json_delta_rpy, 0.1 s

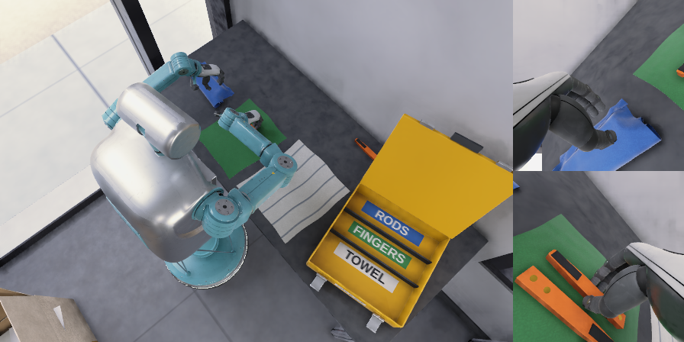R 470 56 19, 0 -4 -100, 100 -5 0, 17, tips 16 30 124, 21 62 125, 4 61 125. L 479 290 93, 0 0 -100, -99 17 0, 36, tips 15 -21 124, 21 -72 126, 4 -73 125. Base. Camera -9 -535 1339, 24 30 -92, 71 -70 -4

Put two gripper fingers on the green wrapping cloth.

{"right": {"position": {"x": 0.0, "y": 0.0, "z": -1.0}, "grip": 0.02}}
